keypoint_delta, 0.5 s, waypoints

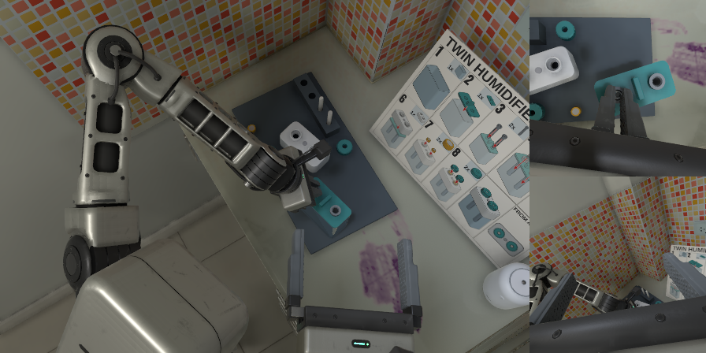R 67 563 119, 5 10 99, 98 17 -7, 110. L 48 977 325, 44 89 10, 22 1 -98, 8. Base. Camera 1108, -5 94 34, 100 5 0

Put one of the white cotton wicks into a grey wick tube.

R500500500 L500497500503501488498501512 B500500500
